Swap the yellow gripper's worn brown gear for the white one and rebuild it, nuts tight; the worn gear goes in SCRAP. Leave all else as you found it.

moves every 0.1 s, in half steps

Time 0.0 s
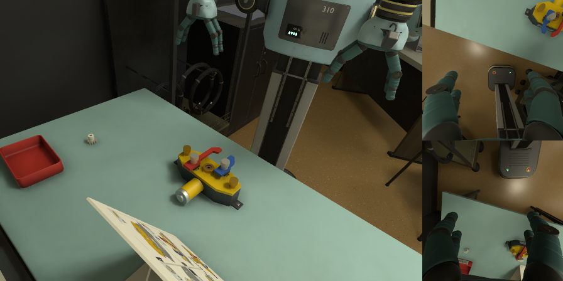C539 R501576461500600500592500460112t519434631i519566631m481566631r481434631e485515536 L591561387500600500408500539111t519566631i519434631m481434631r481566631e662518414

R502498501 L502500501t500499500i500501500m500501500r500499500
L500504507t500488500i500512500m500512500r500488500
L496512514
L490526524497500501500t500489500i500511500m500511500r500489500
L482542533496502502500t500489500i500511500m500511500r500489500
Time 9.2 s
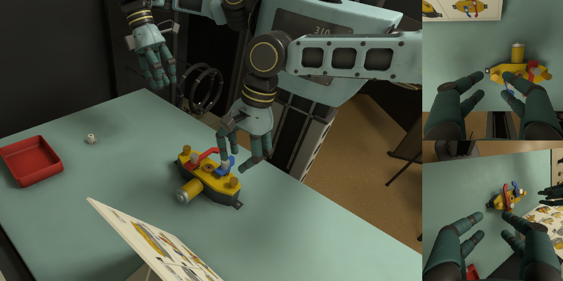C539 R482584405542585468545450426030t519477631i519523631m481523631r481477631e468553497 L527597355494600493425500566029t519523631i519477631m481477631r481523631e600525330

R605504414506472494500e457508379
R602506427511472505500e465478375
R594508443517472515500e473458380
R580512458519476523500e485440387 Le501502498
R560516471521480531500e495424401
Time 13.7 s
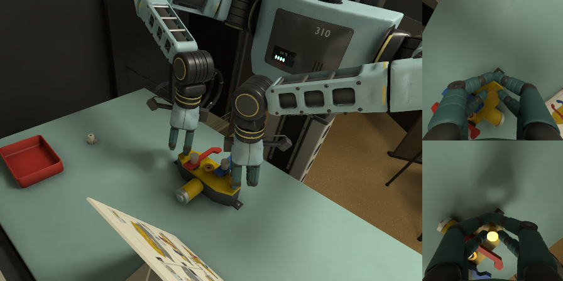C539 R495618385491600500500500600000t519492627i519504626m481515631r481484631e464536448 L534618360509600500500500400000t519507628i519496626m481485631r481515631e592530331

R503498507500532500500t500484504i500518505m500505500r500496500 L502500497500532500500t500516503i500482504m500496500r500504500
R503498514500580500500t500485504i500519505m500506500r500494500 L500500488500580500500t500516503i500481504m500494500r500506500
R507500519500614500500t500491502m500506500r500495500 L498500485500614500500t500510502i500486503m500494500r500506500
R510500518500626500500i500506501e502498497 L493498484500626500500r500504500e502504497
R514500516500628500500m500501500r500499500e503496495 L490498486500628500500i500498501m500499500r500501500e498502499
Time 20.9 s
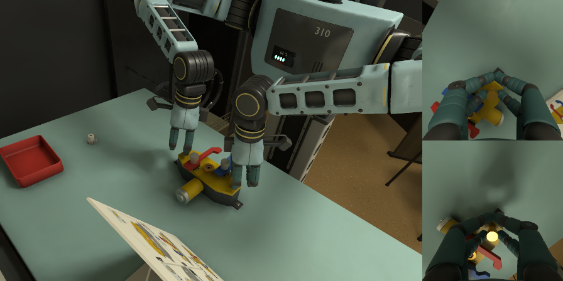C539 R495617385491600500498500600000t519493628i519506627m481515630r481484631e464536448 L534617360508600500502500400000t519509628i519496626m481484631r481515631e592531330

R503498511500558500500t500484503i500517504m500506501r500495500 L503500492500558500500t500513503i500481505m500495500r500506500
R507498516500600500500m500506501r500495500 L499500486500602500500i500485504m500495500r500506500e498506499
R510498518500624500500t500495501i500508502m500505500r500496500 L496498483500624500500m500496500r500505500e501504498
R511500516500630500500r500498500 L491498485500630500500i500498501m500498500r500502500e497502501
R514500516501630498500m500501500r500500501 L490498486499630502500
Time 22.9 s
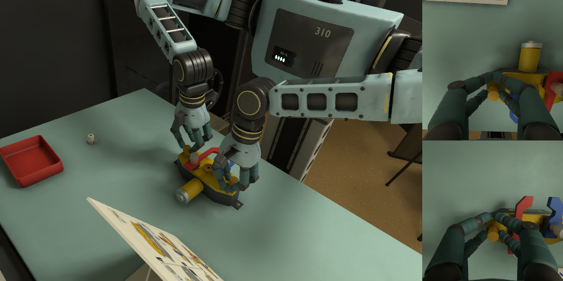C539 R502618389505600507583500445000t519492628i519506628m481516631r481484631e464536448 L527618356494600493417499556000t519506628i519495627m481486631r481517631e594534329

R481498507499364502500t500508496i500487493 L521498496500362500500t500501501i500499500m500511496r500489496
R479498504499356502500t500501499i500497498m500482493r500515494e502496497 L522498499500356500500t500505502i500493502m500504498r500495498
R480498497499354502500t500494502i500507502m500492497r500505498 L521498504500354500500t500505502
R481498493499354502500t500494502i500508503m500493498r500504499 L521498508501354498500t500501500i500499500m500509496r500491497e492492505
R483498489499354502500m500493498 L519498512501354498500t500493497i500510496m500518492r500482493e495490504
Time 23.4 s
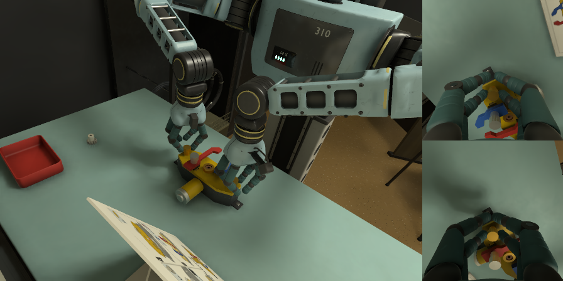C539 R497617389496600507589500546004t519489629i519509628m481516631r481483631e464536448 L531618356503600492411499454004t519510630i519489629m481484631r481518631e593533330

R487498487499354502500t500504499i500495498m500485494r500513495 L517498515501354498500t500488494i500518491m500525488r500475489
R492498483499354502500t500511495i500484492m500476489r500522490 L513498517500354500500
R496498483499372502500t500512495i500482491m500474488r500525489 L510498518500372500500t500495498i500508496m500521491r500480492
R498498487499404502500i500488494m500475488 L506498513500404500500t500502501i500498501m500512496r500490497
R503498492499438502500t500505497i500492495m500478489r500522490 L504498509502440501500t500503501i500497501m500510496r500492497
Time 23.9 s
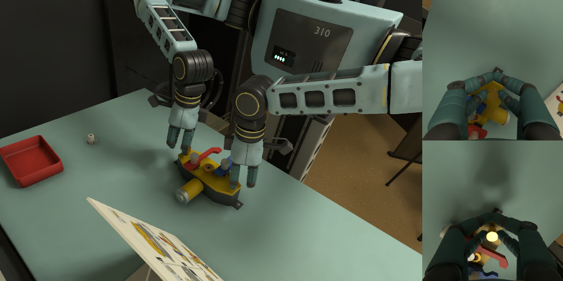C539 R494617386492600501510500599000t519493628i519504626m481514631r481484631e464537448 L534617359508600499490500401000t519507628i519494627m481485631r481516631e593531330

R502498497499466502500t500497501i500502500m500489495r500512495 L504498505502466501500t500508502i500492502m500504498r500497498
R503498499500482500500t500488503i500514504m500502499r500500499 L503500502500482500500t500512502i500487503m500497499r500502500
Rt500485504i500518505m500506500r500496500 Lt500512502i500486503m500495500r500504500
Rt500489502i500515504m500507500r500496500 Li500490502m500495500r500505500
Rt500495501r500496500 Li500495501
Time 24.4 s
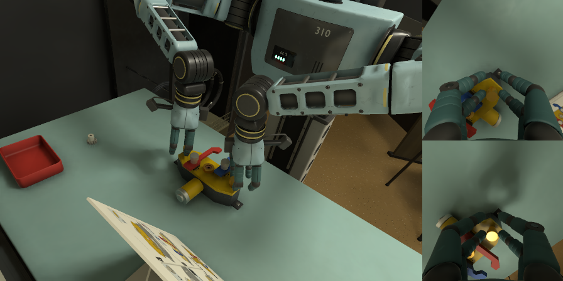C539 R495617385491600499494500600023t519479631i519519631m481519631r481480631e464537448 L534618360508600500506500400024t519521631i519480631m481480631r481520631e593531330

R502500501i500503500m500502500r500498500 Lm500499500r500501500
Ri500501500 Li500500501
Rt500501500i500499500r500501500
hold
hold
R502500501
Li500500499
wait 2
R503498507500544500500e503492495 L500496496500544500500
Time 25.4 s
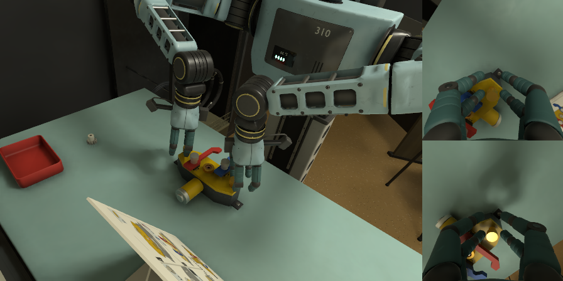C539 R494618385491600499494500600026t519479631i519521631m481521631r481479631e464537448 L534618360508600500506500400026t519522631i519479631m481478631r481521631e593531330

R506498513502590501500 L499494490503588499500
R508496517502620501500 L495496485503620499500t500499500
R511498516502630501500 L493498484500628500500e498506499
R514498516500632500500 L491500485499630502500e497502501
R515498514500632500500 L488500488499632502500
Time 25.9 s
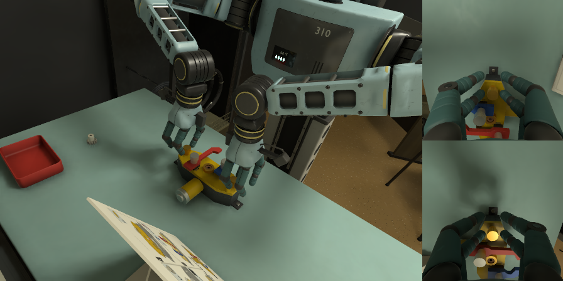C539 R496617388493600506568500573025t519479631i519521631m481521631r481479631e464536447 L532617357507600495432501426025t519521631i519479631m481478631r481521631e593532330

R519498512500632500500 L486498492499632502500
R519500507500630500500e501496498 L484498495499632502500
R521500504501632498500 L482498498499632502500
R521500501501632498500 L483500501500632500500
R521498496501632498500 L482500506499632502500
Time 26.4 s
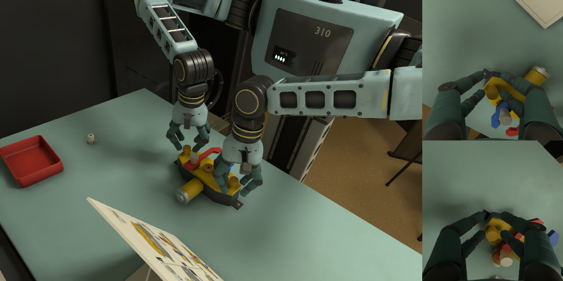C539 R500617389501600508598500483025t519479631i519521631m481521631r481479631e464536448 L528617355499600492402500517025t519521631i519479631m481479631r481521631e593534329

R518498494500624500500t500505500i500495500m500495500r500505500 L486500508501624503500t500496500i500505500m500506500r500495500e501508498
R512498496500584500500 L490498508501584503500i500510500m500510500r500491500
Rt500505500i500495500m500495500r500505500 L498498503t500496500i500506500m500505500r500496500
Rt500505500i500495500m500495500r500505500 Lt500496500i500504500m500501500r500501500
R502500501500502500500t500505500i500495500m500500499r500500499 L502500501500502500500t500496500i500503500m500500499
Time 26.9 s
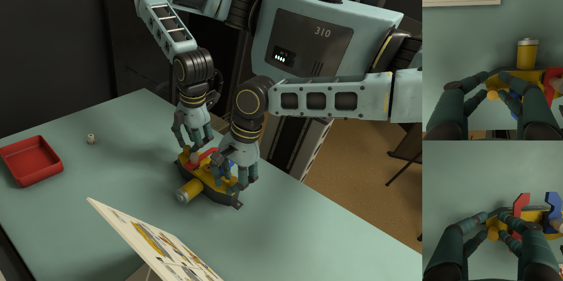C539 R502617388506600506574500432014t519485631i519515631m481518631r481483631e464536448 L526617356494600494426499568014t519516631i519486631m481483632r481518631e594535329

R502500501500502500500t500503499i500495498m500493498r500506498 L502500501500502500500t500496500
R502500501500494500500t500507496i500488494m500485494r500514494 L502500501500494500500t500498499i500505498m500508497r500492498
R495498504500454500500t500511494i500482490m500477490r500523490 L508498498500454500500t500494496i500512494m500516494r500484494
R489498507500406500500t500511494i500483491m500476489r500524489e502496497 L515498495500406500500t500489494i500519490m500524490r500476490
R483498508500370500500t500505497i500492496m500480491r500520491 L519498495500370500500t500489495i500517491m500525489r500476489
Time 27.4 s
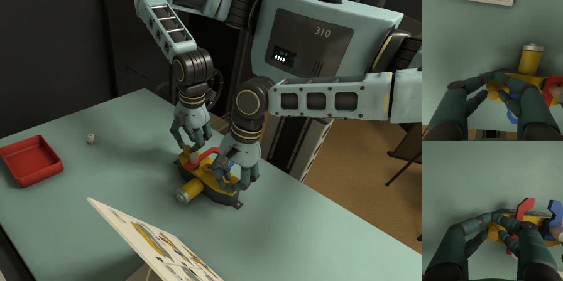C539 R501617389504600508587500451000t519493628i519504626m481516631r481485631e464536448 L527617356495600493413499549000t519508628i519496627m481485631r481516631e594535329

R481498505500356500500t500498501i500502501m500490496r500510496 L523498498498358499500t500495498i500509496m500521491r500480491e491488506
R481498500500354500500t500494503i500508503m500496499r500503499 L522498502499354497500t500502501i500498501m500511496r500490497
R482498496499354502500t500494502 L522498506499354497500t500506503i500492503m500505499r500496499
R482498491499354502500t500499500i500502501m500492497r500508497 L521498511501352498500t500506502
R484500488499352502500t500507497i500490496m500483493r500517493 L519498514500352500500t500501500i500498500m500509497r500492497
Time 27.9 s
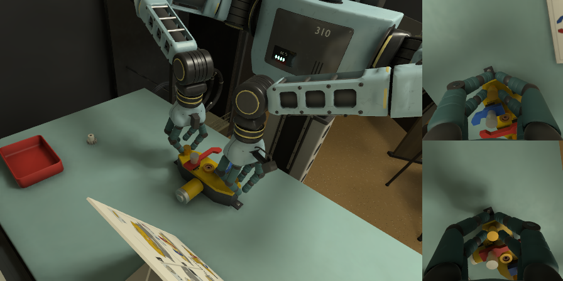C539 R497617389496600508584500555007t519488630i519510629m481517631r481484631e464537448 L531617356505600493416500445005t519513630i519491629m481484631r481517631e593533330

R489500484499352502500t500513494i500482491m500476488r500524488e501498498 L515500518500354500500t500493497i500510495m500518492r500482493e495492504
R493498484499358502500m500476489r500523489e501496498 L512500519501360498500t500487494i500518490m500525487r500475488e494490506
R497498486500386500500t500504498i500493496m500480491r500519492e501496498 L507498516501386498500i500516493m500525488e495492504
R499498490500420500500t500500499i500498499m500486495r500514495 L504498512501418498500t500493497i500511495m500524489r500477489
R501498494500454500500t500496501i500503500m500490496r500510496 L502498508500452500500t500499499i500503498m500517492r500483492
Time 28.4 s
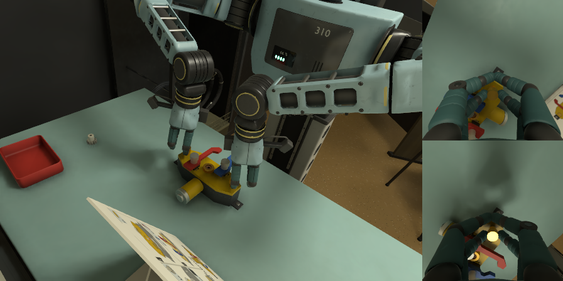C539 R495617385491600501505499600000t519492628i519504627m481516631r481484631e464536447 L534617359508600500495501400000t519508628i519497626m481485631r481516631e593531330

R503498499497482501500t500490503i500511503m500499499r500501499 L502498504500482500500t500508502i500490503m500504498r500495498
R503498507500532500500t500487503i500517504m500504500r500495500 L500498496500534500500t500513503i500481504m500495500r500504500
R503500514500582500500m500505501r500495501 L500498488500582500500t500512503i500482504m500494500r500506500
R507500519500616500500m500505500r500495500 L498500485500616500500m500494500
R510500518500630500500m500503500r500498500e502498497 L494500482500628500500i500495501m500497500
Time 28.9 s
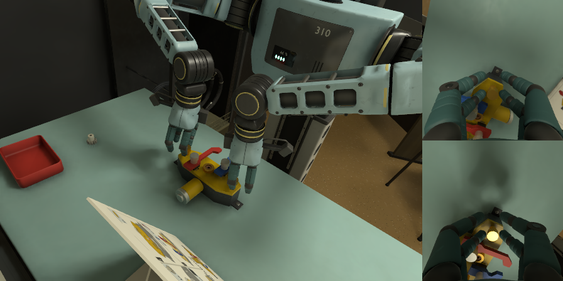C539 R495617386492600503534500594026t519479631i519520630m481520631r481480631e464537448 L533617358508600498466501406025t519521631i519480630m481479631r481520631e593532330

R514500516500632500500m500501500 L491500485499632502500m500499500r500501500
R515498514502632501500t500501500i500500501 L487500487499632502500e501504498
R519498512502632501500 L486498492499632502500e501504498
R521498508500632500500i500499500 L484498495499632502500t500499500i500501500e501504498
R521500504501632498500 L484500499499632502500e501506498
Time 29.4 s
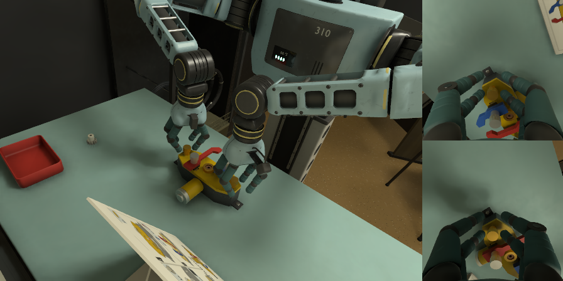C539 R498617389497600508597501522026t519479631i519521631m481521631r481479631e464536447 L530617355502600492403500477027t519522631i519478631m481478631r481522631e593533330

R522498499501632498500 L482500503500632500500
R519498495501632498500 L482500506500634500500
R519498493500626500500t500505500i500495500m500495500r500505500 L485498509502626501500t500495500i500505500m500506500r500495500
R512500496500586500500t500509500r500510500 L491498506501586503500i500509500m500510500r500490500
Rt500504500m500495500r500504500 L497498505501540503500t500495500i500504500m500505500r500493500
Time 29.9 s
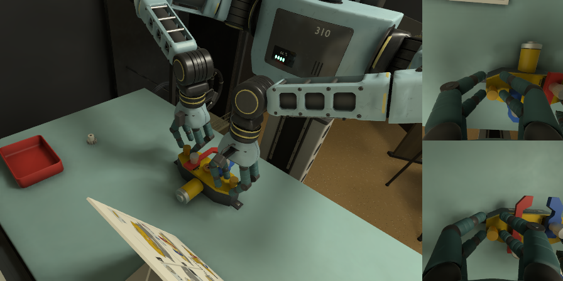C539 R502617388505600507580500440021t519482631i519519631m481519631r481481631e464537448 L526617356495600494420500560021t519519631i519481631m481481631r481519631e594535329

Rt500504500i500495500m500495500r500499500 Lt500495500i500504500m500499500r500499500
R503500502500502500500t500503500i500495500m500499500r500499500 L502500501500502500500t500497500i500501500m500502499r500498499
R502500501500502500500t500501500i500498499m500497499r500504499 L502500501500502500500t500497498i500506498m500509497r500492497
R502500501500494500500t500504498i500492497m500489496r500513496 L504500500500496500500t500493496i500514494m500518493r500483493
R495498504500454500500t500509496i500485493m500481492r500520492e501494498 L508500498500454500500t500488494i500521490m500525489r500476489
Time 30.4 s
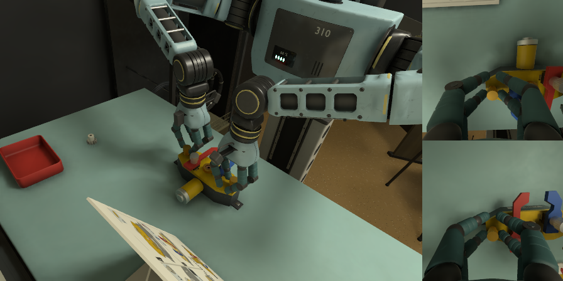C539 R502617388506600507573500432008t519488630i519512630m481517631r481484631e464537448 L526617356494600494427499568004t519511629i519491629m481484631r481516631e594535329

R490498508500406500500t500513494i500480490m500476488r500525488 L515498495500406500500t500489495i500518491m500525488r500475488
R483498508500370500500t500509495i500485492 L520498494498370499500t500495498i500508496m500521491r500479491e491488506
R481498505500358500500t500505498i500492496m500480491r500520491 L523498498498358499500t500502501i500498501m500512496r500489496e491486506
R481498500499354502500t500498500i500502500m500490496r500511496 L522498502498354499500t500506502i500492503m500505498r500495498e491488506
R482498496499354502500t500494503i500508503m500496499r500504499 L524498508500354500500e495492504
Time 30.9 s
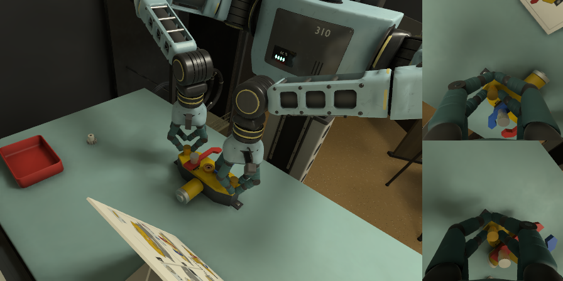C539 R499617389499600509599500513000t519493628i519505627m481516631r481485631e464536448 L530617355501600492401500487000t519510629i519494628m481484631r481516631e593533329

R482498491499352502500t500494502 L521498511501354498500t500501501i500498501m500510497r500491497e495494504
R486498489500354500500t500498500i500502500m500492497r500509497 L519500514501354498500t500493497i500510495m500519492r500482492
R489498484500354500500t500507496i500490495m500482492r500518492 L516500517501352498500t500488495i500517491m500525488r500475488
R492498483500358500500t500512494i500482491m500475488r500525488e499498502 L512498519501358498500t500490495i500515492
R497498486499384502500e500498500 L508498517501384498500t500496498i500507496m500520491r500479491
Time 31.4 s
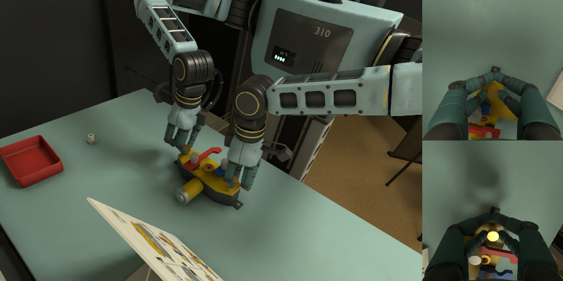C539 R495617386492600504533499594000t519493627i519505626m481516631r481485631e464537447 L533617358508600498467500406000t519508628i519497626m481485631r481516631e593532330

R499498490497416501500t500507497i500490494m500477489r500523489e502494501 L504498512501416498500t500499500i500502499m500515494r500484494
R501498494497450501500t500501500i500497498m500483493r500517493 L505498508498450499500t500503501i500497501m500510496r500489496
R501498498500472500500t500492503i500509503m500495498r500504498 L504498505500472500500t500509502i500488503m500501499r500498499
Rt500486503i500517504m500504500r500495500 L503500502500488500500t500513503i500483504m500495500r500504500
Rt500487503i500517504m500506500r500494500 Lm500494500r500505500
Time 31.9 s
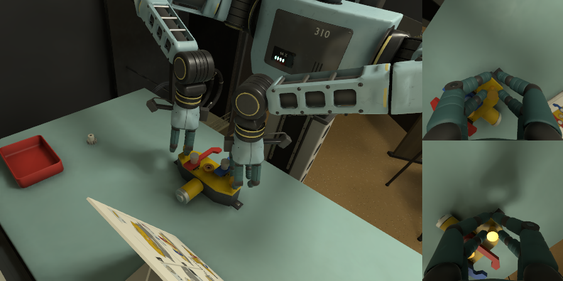C539 R495617385491600500493500600009t519486630i519511628m481517631r481483631e464536448 L534617360509600501507501400012t519516630i519488629m481483631r481517631e593531330

Rr500495500 Lm500495500r500505500
Ri500505501 Lr500503500
Rm500501500r500499500 Lm500499500r500501500
Lt500499500
Rt500501500 L502498501
R504498505500524500500 L501498498500524500500
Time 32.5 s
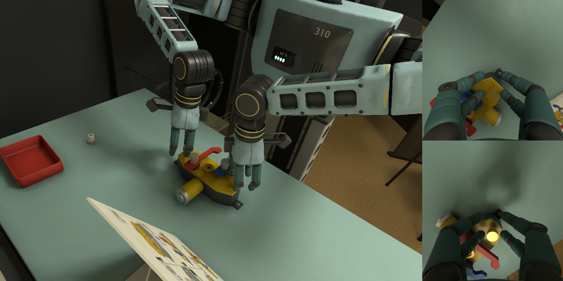C539 R495617385491600500493499600027t519478631i519521631m481521631r481478631e464536448 L534617360509600501508501400026t519521631i519479631m481478631r481522631e593532330

R504498509498566499500 L501498491500568500500
R507498516498604499500 L498498485499606502500e498502499
R508500517500626500500 L496498483499626502500e498502499
R513500517502632501500 L493498484499630502500e501502498
R514500516502634501500 L490500486500632500500e498506499
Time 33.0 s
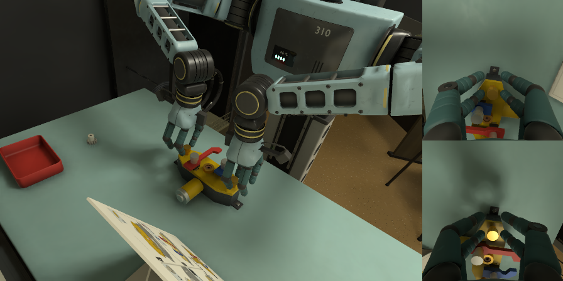C539 R496617388493600505560500580026t519479631i519522631m481521631r481478631e464536447 L533617357507600495440500420026t519521631i519479631m481478631r481522631e593532330

R518498513500634500500 L486500489500632500500
R518498509500632500500 L484500492499634502500
R520498505501632498500 L482498498499634502500
R521500501501634498500 L483498501499634502500
R522500499501634498500 L483498504499634502500
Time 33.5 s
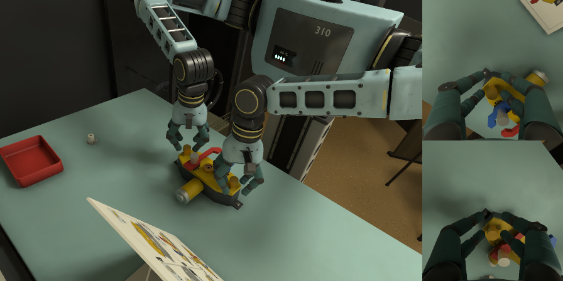C539 R500617389501600508600500492026t519479631i519522631m481521631r481478631e464537448 L528617355500600492400500508026t519521631i519479631m481478631r481522631e593534329

R520500494500634500500e501498498 L483500508499632502500
R518498494500608500500t500505500i500490500m500490500r500510500e502496497 L488500509499608502500t500495500i500510500m500510500r500490500
Re501496498
R504498500t500505500i500496500m500496500r500505500 Lt500495500i500504500m500505500r500495500
Rt500505500i500496500m500501500r500499499 Lt500495500i500504501m500499500r500501500
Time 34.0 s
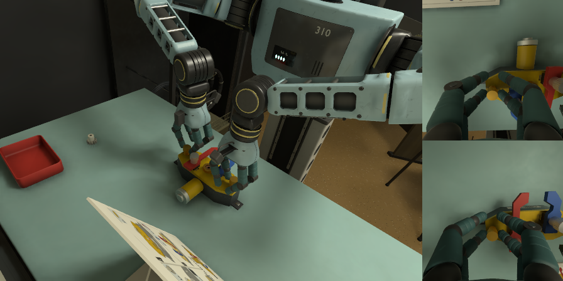C539 R503617388505600506573500431014t519484631i519514631m481516632r481483632e464536448 L526617356494600494427500569013t519516631i519486631m481483632r481517632e594535329

R502500501500502500500t500501500i500499500m500496499r500505499 L502500501500502500500t500498499i500502499m500506498r500495498
R502500501500502500500t500505498i500491497m500488496r500513496 Lt500494497i500510496m500514495r500487495
R499500502500476500500t500510495i500483492m500479491r500521491 L506498499500476500500t500490495i500517492m500522491r500479491
R491498506500428500500t500513493i500479489m500474488r500527487 L510498495500428500500t500488494i500520489m500526487r500474488e498490503
R486498508500386500500t500509495r500526487 L518498494500386500500i500514492e494488506
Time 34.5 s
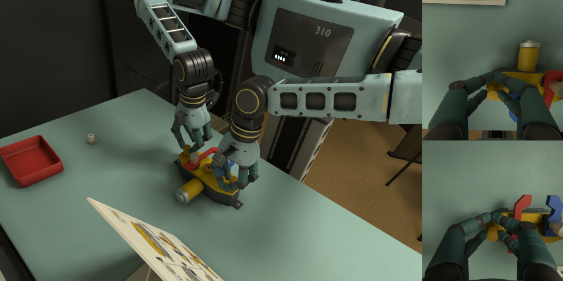C539 R502617389505600507582500443000t519492628i519504627m481515631r481484631e464537448 L526617356495600493418500557000t519508628i519497627m481484631r481516631e594535329

R481498507500362500500t500505498i500492496m500479491r500522490 L522498495500362500500t500498499i500504498m500517493r500483493e494488506
R480498502499354502500t500498501i500502501m500488496r500512496 L523498500500356500500t500505502i500494503m500507498r500493498
R480498497499352502500t500494502i500508503m500494498r500506498e501496498 L523498505500354500500t500506502i500493503m500506498r500494498
R483498494499352502500m500494498e502494497 L523498509500354500500r500494498
R483500489499354502500t500499500i500502500m500490496r500510496 L520498513501354498500t500497499i500504497m500515494r500485494
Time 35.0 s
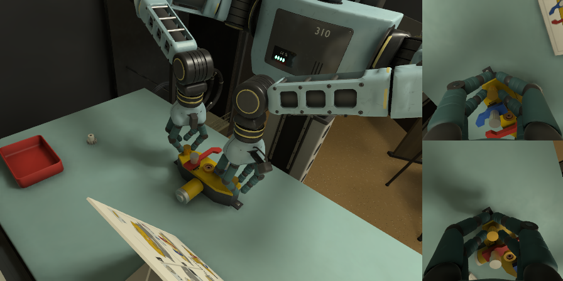C539 R497617389497600508590500544005t519487629i519508629m481516631r481483632e464537448 L531617356503600492410499456005t519513630i519491629m481484632r481517631e593533330

R488498485499354502500t500507497i500490495m500481492r500520492 L516498517501354498500t500489495i500515492m500524489r500477489
R490498482499352502500t500512494i500482490m500474487r500526487 L512498519501354498500t500487495i500518491m500526488r500474488e492492505
R494498482499368502500t500510496i500485492 L509498520500370500500t500492497i500513494
R499498486499398502500t500504498i500492496m500478490r500522490 L505498515500396500500t500499500i500503499m500517493r500483493
R501498491499432502500t500502500i500495498m500480492r500519492 L503498511500430500500t500501500i500500499m500515494r500485494
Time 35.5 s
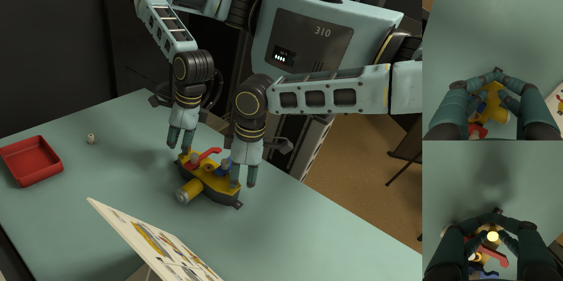C539 R495617385492600501510500599000t519492627i519503626m481516631r481485631e464537448 L533617359508600499490500401000t519509628i519497627m481485631r481516631e593531330

R503498495499460502500t500496502i500505502m500490496r500510496 L501498506500460500500t500505501i500492502m500507497r500493497
R503498502500504500500t500489503i500515504m500501499r500498499 L502498501500504500500t500511502i500484503m500498499r500502499
R504500509498560499500t500487503i500519505m500505500r500494500e502498497 L501500491500560500500t500512503i500483504m500495500r500505500
R504500517498604499500i500515503m500505500r500494500e502498497 L499500486500604500500t500508502m500495500r500505500
R507498519500626500500m500505500e501498498 L496500483500626500500m500496500
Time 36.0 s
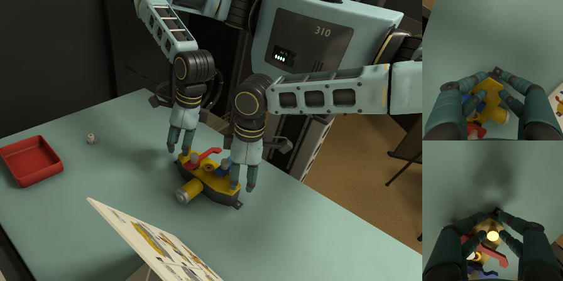C539 R495617386492600502524500597024t519479631i519519631m481520631r481480631e464537448 L533617359508600498476500403024t519521631i519481630m481481631r481520631e592532330

R512498519501632498500t500499500i500503500m500502500r500498500e502500497 L493498484500632500500m500498500r500501500
R516498517501634498500 L488498485500634500500t500499500i500499500
R518500513501634498500m500499500r500501500 L486498489500634500500
R518500509502634501500t500501500i500499500 L484500492499634502500
R520500505503634499500 L483500497499634502500e501504498
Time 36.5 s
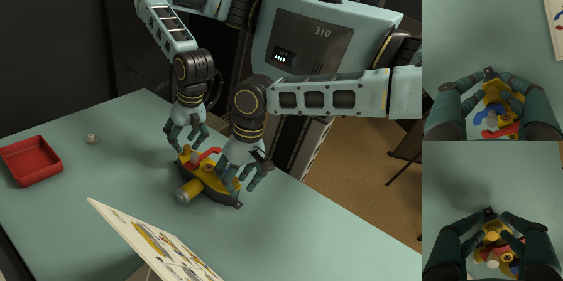C539 R498617389497600508595500532028t519478631i519522631m481521631r481479631e464537448 L530617355503600492405500468026t519521631i519478631m481479631r481521631e593534329

R522498502501634498500 L483500501499634502500e500500500
R523498498501634498500 L482498506500634500500
R520498494500634500500e501496498 L485498509500634500500
R516500493500608500500t500505500i500490500m500495500r500505500e502494497 L488498509502608501500t500495500i500510500m500506500r500495500
R509500496500562500500
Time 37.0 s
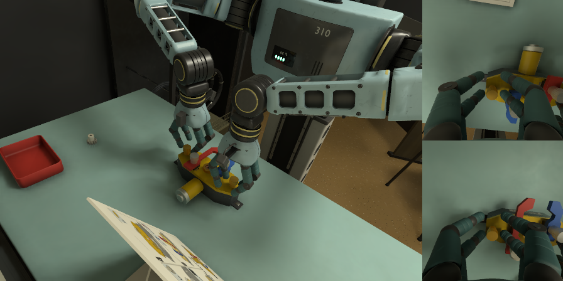C539 R502617388505600507579500439023t519480631i519520631m481520631r481480631e464536448 L526617356495600493421500561023t519520631i519480631m481480631r481520631e593535329

Rt500505500i500495500m500495500r500505500 L499500502t500495500i500504500r500495500
R502498501500506500500t500505500i500496500m500495500r500501500 L502500501499506502500t500495500i500504500m500501500r500495500
Rt500503500i500499500m500499500r500502500 L502500501499504502500t500499500i500501500m500503499r500498500
R502498501500504500500t500503498i500494497m500493497r500508497 Lt500496498i500508497m500509497r500493497
R499500502500476500500t500507496i500486494m500485493r500516493 L506500499500476500500t500492496i500515493m500517493r500484493
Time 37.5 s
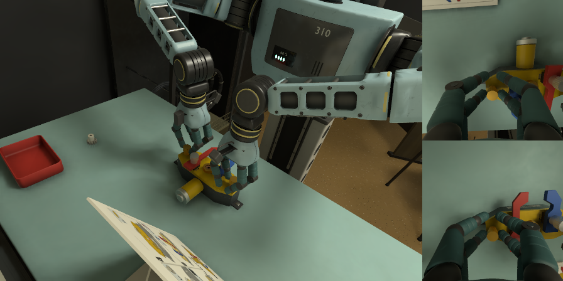C539 R503617388506600506572500430008t519487631i519512630m481517631r481483632e464536448 L526617356494600494429500570009t519513631i519488630m481483631r481517631e594535329

R493500507500428500500t500512494i500479490m500477489r500524489 L510500495500428500500t500487493i500521489m500525488r500477488
R488498509500386500500t500511495i500482491m500476489r500524489 L518498494500386500500r500477489
R481498507500362500500t500506498i500491495m500480491r500520491 L522498495500362500500t500494498i500509496m500520491r500481492
R482498503500356500500t500499500i500501500m500490496r500510496e501498498 L523498500500356500500t500502501i500499501m500511496r500491497e495488504
R480498497499354502500t500494502i500507503m500496499r500504499e501494498 L523498505500354500500t500506502i500493503m500505499r500497499
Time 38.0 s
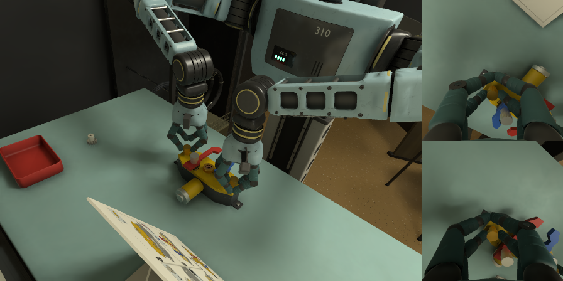C539 R499617389500600509600500500000t519491628i519503627m481515631r481484631e464537448 L529617355499600492400499500000t519509628i519496627m481484631r481516631e594534329

R483498494499354502500e501494498 L521498508501354498500
R483498489499354502500t500499500i500502500m500492497r500509497e500498500 L520498513501354498500t500501500i500498500m500509497r500492497
R487498487499352502500t500507497i500490495m500483493r500518493e500498500 L517498515501352498500t500493497i500510495m500518492r500483493
R490498482499352502500t500513494i500483490m500476488r500524488 L513498520498352499500t500487495i500517491m500525488r500476489
R494498482499368502500t500511496i500485492 L509498520498368499500i500515492m500524488
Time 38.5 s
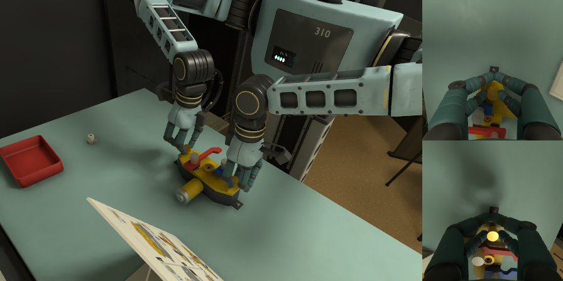C539 R495617387492600504544500590000t519491628i519503626m481516631r481485631e464536448 L533617358507600496456500410000t519508628i519497627m481485631r481516631e593532330

R497498486499396502500t500505498i500492496m500480491r500520491 L505498515500396500500t500495498i500508496m500520491r500481492
R501498491499428502500t500503499i500495497m500482492r500517492 L503498511503428499500t500497499i500505497m500518492r500483493
R500498496500458500500t500496501i500505501m500491497r500508497 L503498507502458501500t500504501i500496501m500508497r500491497
R501498498498480499500t500489503i500516504m500501500r500498500 L502498504500478500500t500512503i500485504m500498500r500501500
R502498501498492499500t500487503i500519504m500505500r500494500 Lt500514503i500481504m500494500r500505500
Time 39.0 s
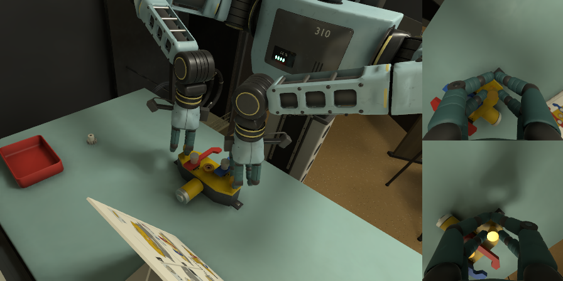C539 R495617384491600500492500600004t519487629i519508628m481517631r481484631e464537448 L533617360508600501508500400003t519512629i519493628m481484631r481516631e593532330

R502498501m500505500r500494500 Lt500510502i500485503m500494500r500506500
Ri500508501m500505500
Rt500499500i500503501m500502500r500498500 Lt500501500m500498500r500502500
Li500499500
R502500504500526500500r500501500 L502500497500526500500m500501500r500499500
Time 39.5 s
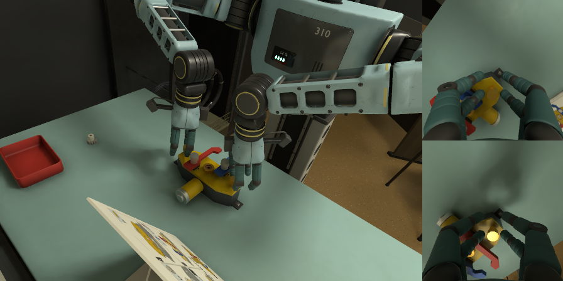C539 R495617384491600499491500600028t519478631i519522631m481522631r481478631e464537448 L533617360509600501509500400027t519522631i519478631m481478631r481522631e593532330

R503500511502568501500t500501500i500499500e501496494 L501500491500568500500t500499500i500501500
R506498518502606501500e503496492 L499500486500608500500
R507498519502626501500e503498492 L496500483500628500500
R513498517500634500500e502498497 L493500484500634500500
R516500517500636500500 L490498486500634500500
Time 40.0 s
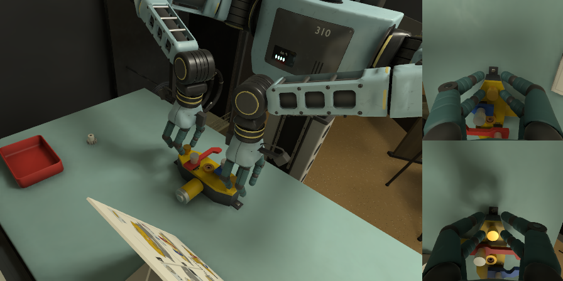C539 R496617388493600506567500574026t519479631i519522631m481522631r481479631e464536448 L532617357507600495432501426026t519521631i519479631m481479631r481521631e593533330

R518500513501634498500 L486498489500634500500
R518498509501634498500 L484498492499634502500e501502498
R520498505501634498500 L483500497499634502500e501502498
R521498501500634500500 L483500501499636502500e501502498
R522500499500634500500 L482500506500636500500
